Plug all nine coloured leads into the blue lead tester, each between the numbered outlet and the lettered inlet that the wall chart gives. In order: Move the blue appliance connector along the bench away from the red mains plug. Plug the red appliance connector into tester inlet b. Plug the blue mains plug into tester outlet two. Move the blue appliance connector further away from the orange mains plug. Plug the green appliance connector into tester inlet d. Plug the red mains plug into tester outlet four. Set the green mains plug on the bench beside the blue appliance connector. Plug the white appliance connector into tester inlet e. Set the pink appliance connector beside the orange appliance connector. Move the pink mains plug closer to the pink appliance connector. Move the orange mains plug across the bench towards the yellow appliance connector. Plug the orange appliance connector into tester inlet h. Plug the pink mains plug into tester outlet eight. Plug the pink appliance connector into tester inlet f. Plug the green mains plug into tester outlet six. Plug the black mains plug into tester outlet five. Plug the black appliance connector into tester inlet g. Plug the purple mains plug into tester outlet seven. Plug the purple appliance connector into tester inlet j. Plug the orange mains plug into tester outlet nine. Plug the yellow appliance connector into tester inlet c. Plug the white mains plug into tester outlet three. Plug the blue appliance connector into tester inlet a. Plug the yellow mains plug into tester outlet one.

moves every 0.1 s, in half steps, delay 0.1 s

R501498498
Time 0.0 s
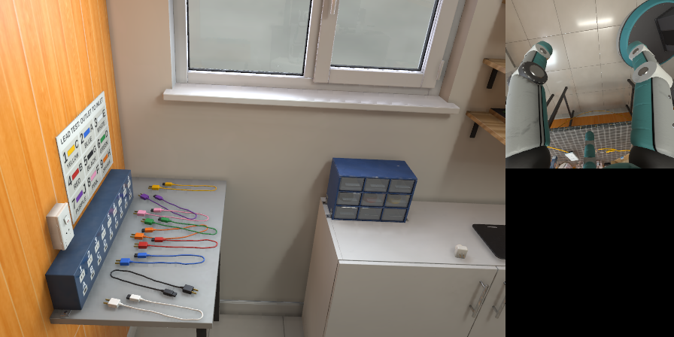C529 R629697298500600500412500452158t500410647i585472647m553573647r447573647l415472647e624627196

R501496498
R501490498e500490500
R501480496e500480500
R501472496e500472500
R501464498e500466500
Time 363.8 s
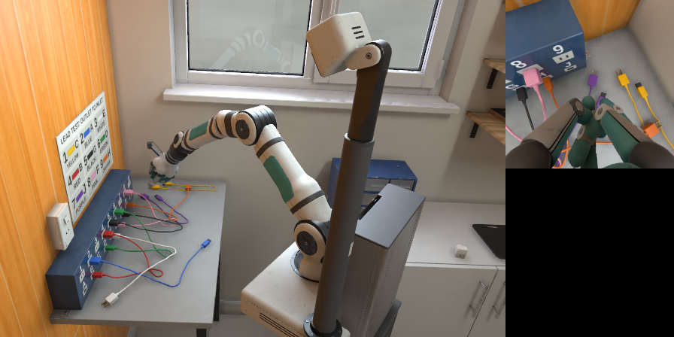C529 R411715599443579524582550529023t500524608i477509580m514520647r504491627l477492647e509615517

R489546506504506501500
R498522499
R501506498
hold
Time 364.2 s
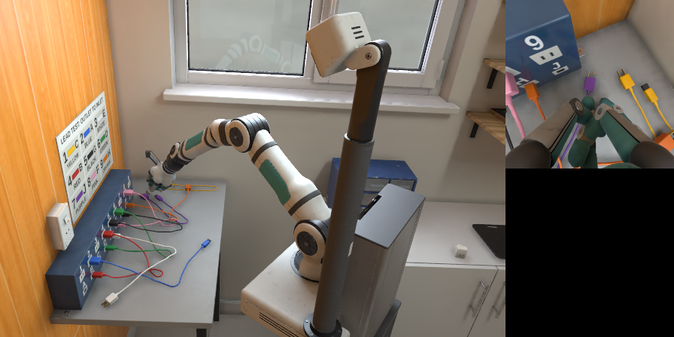C529 R409724601443578527582551526023t500524608i477509580m514520647r504491627l477492647e505623520

hold
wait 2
R492506503
R481516510
R471528514497498501500
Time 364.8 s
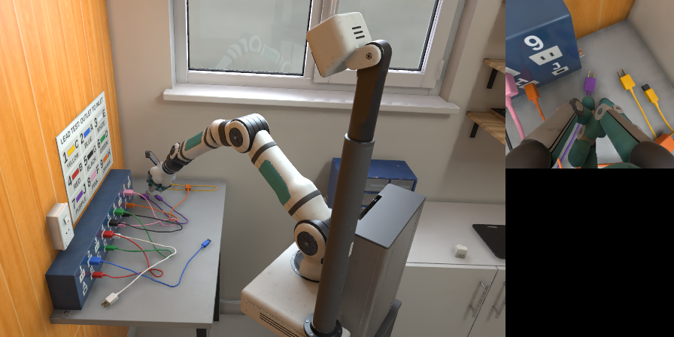C529 R408724601443578527582550527023t500524608i477509580m514520647r504491627l477492647e504624521

R468532516
R476532512500498500500
R485528505
R492520503
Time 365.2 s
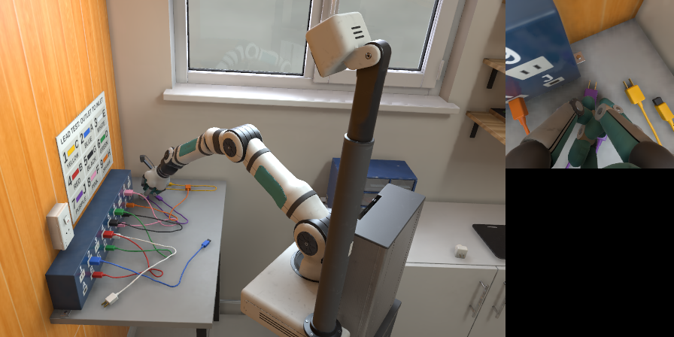C529 R401732605443578526582551527023t500524607i477509580m514520647r504491628l477492647e500634524

R497512503
R502506501
R503500499
hold
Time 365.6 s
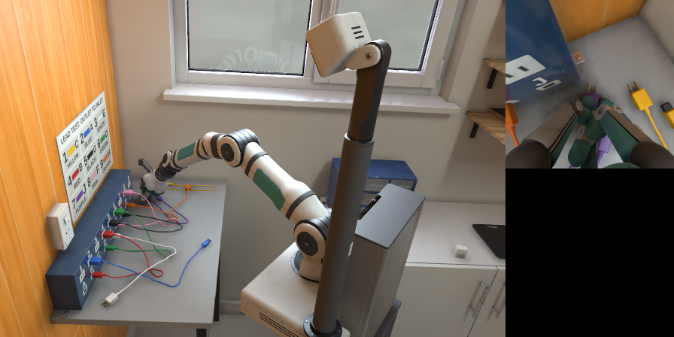C529 R400735605443578526582551527023t500524608i477509580m514520647r504491628l477492647e498637525

hold
Rm494492500l510503500
Rm489485493l517506493
Rm487482488l521507488
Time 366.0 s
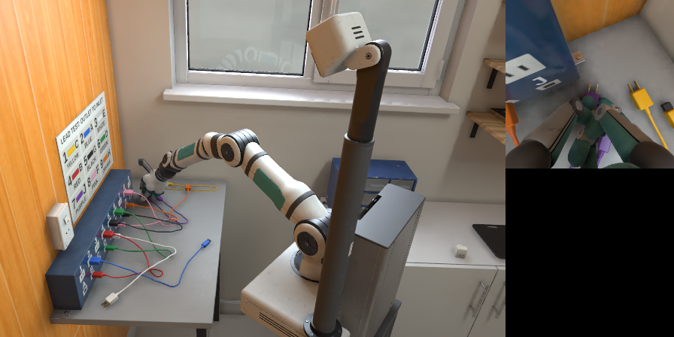C529 R400735605443578526582551527020t500524608i477509580m512516647r504491627l481494647e498637525

Rm486483487l520508487
Rl519510487
Rl518513487
hold
